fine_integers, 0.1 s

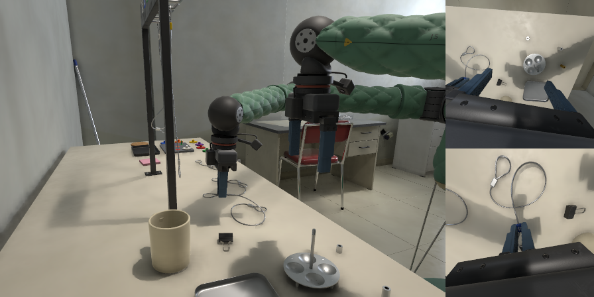R 980 -1 67, 5 1 -100, 1 100 1, 9. L 849 204 211, 0 0 -100, 0 100 0, 110. Camera 1112 688 351, -19 -96 -23, -98 19 0
97962,-73,6683,112,30939,212,902,84913,20360,21056,-8,-31392,-16,11000

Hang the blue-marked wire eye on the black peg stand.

97878,-1730,12055,-162,29933,442,0,84829,20378,21121,-2,-31395,-16,11000
